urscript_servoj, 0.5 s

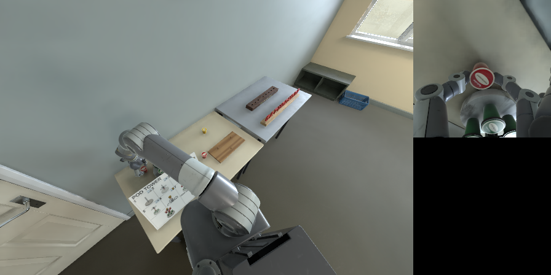R joints -33 72 2 69 -19 44 58, 618 366 869, 5 -3 -100, 87 -49 6, 36, tips 0 -32 176, 30 122 159, 0 28 178, -30 122 159. Torso joints 954. Base. Camera 9 126 1817, 57 -26 -78, -41 -91 0
servoj([-0.5809, 1.2486, 0.0348, 1.2096, -0.3375, 0.7649, 1.0190])
rq_move(195)
set_thumb([0.000, -0.032, 0.176])
set_index([0.030, 0.122, 0.159])
set_middle([0.000, 0.028, 0.178])
set_ring([-0.030, 0.122, 0.159])
set_torso([0.954])
set_base([0.000, 0.000, 0.0000])

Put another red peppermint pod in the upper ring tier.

servoj([-0.5848, 1.0441, 0.0300, 1.3536, -0.3437, 0.8370, 0.9818])
rq_move(221)
set_thumb([0.000, -0.022, 0.173])
set_index([0.030, 0.107, 0.170])
set_middle([0.000, 0.013, 0.173])
set_ring([-0.030, 0.107, 0.170])
set_base([0.000, 0.000, -0.0003])
